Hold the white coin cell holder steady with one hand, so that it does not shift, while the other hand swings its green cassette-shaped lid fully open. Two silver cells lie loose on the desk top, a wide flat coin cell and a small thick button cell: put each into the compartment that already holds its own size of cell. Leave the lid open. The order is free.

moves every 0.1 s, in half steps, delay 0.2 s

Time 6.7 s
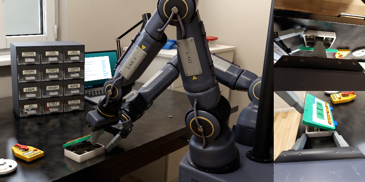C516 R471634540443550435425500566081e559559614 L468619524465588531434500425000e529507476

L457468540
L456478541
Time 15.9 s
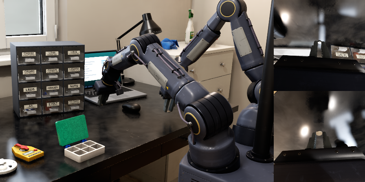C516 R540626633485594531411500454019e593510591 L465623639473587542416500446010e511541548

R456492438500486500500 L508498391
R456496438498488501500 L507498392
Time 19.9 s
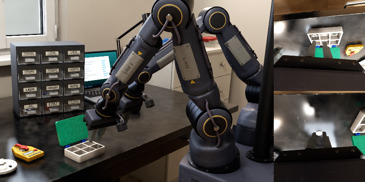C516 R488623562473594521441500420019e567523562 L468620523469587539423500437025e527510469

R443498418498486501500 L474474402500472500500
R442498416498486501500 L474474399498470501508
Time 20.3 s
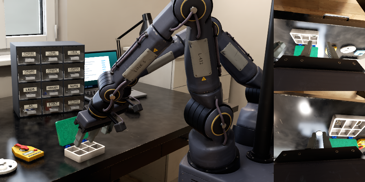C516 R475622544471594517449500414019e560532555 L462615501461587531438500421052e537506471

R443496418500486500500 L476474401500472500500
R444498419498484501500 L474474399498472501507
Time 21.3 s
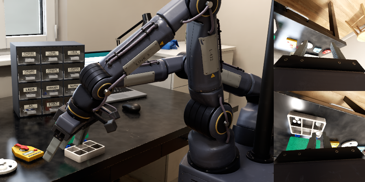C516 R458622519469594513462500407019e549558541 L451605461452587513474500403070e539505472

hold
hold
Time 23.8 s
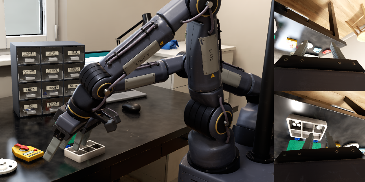C516 R459622520468594513462500407047e551551543 L451605461452587513474500403070e539505472

R558432521500500500509
R549442518
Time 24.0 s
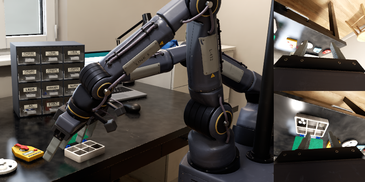C516 R466613523468594513462500407062e556541545 L451605461452587513474500403070e539505472

R538458514
R520476507
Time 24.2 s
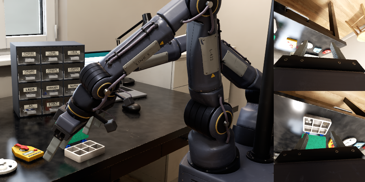C516 R471608524468594512463499407070e561533548 L451605461452587513474500403070e539505472

R508492501
hold
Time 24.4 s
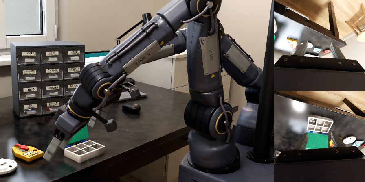C516 R474604525468594512463499407070e563530549 L451605461452587513474500403070e539505472

hold
hold
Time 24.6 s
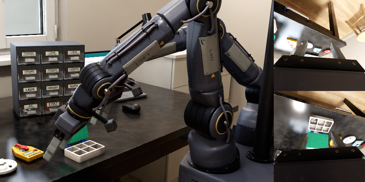C516 R474604525468594513463500407070e563530549 L451605461452587513474500403070e539505472

hold
hold
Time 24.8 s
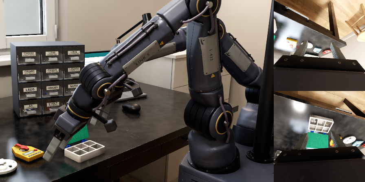C516 R474604525468594513463500407070e563530549 L451605461452587513474500403070e539505472

hold
hold
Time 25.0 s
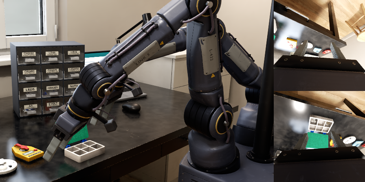C516 R474604525468594513462500407070e563530549 L451605461452587513474500403070e539505472

hold
hold
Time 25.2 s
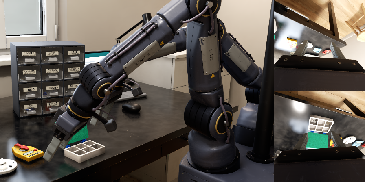C516 R474604525468594513462500407070e563530549 L451605461452587513474500403070e539505472

hold
hold
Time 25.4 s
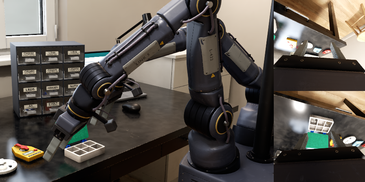C516 R474604525468594513462500407070e563530549 L451605461452587513474500403070e539505472

done
